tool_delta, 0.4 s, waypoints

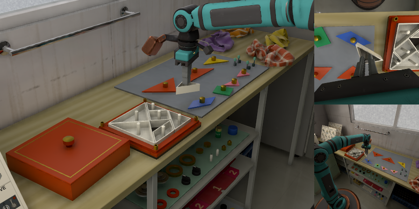R 109 589 1336, 0 100 1, -43 1 -90, 11. Base. Camera 1507, 0 46 89, 100 -1 0

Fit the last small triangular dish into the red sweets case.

R482685502499500441489 B500500500
